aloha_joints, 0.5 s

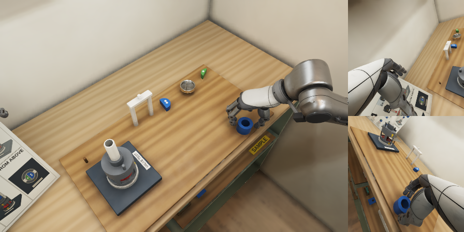R joints 17 60 -18 135 60 -73 15, 519 -275 868, 0 0 -100, 76 64 0, 53, tips 13 16 134, 25 85 135, 7 85 135, -11 44 71. L joints 60 71 -33 114 76 -81 33, 655 308 1092, 0 0 -100, -94 34 0, 104, tips 9 10 133, 25 -112 135, 6 -113 135, -11 -113 131. Torso joints 654. Base. Camera 257 125 1491, 52 -29 -80, -52 -86 -2
[1.045, 1.239, -0.569, 1.982, 1.332, -1.414, 0.572, 1.00, 0.009, 0.010, 0.133, 0.025, -0.112, 0.135, 0.006, -0.113, 0.135, -0.011, -0.113, 0.131, 0.299, 1.052, -0.321, 2.354, 1.048, -1.283, 0.262, 0.51, 0.013, 0.016, 0.134, 0.025, 0.085, 0.135, 0.007, 0.085, 0.135, -0.011, 0.044, 0.071, 0.654, 0.000, 0.000, 0.000]

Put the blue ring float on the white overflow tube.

[1.044, 1.239, -0.569, 1.982, 1.332, -1.413, 0.572, 1.00, 0.009, 0.010, 0.133, 0.025, -0.112, 0.135, 0.006, -0.113, 0.135, -0.011, -0.113, 0.131, 0.289, 1.046, -0.329, 2.349, 1.031, -1.273, 0.255, 0.23, 0.015, 0.039, 0.130, 0.025, 0.072, 0.134, 0.006, 0.073, 0.133, -0.011, 0.044, 0.068, 0.654, 0.000, 0.000, 0.000]
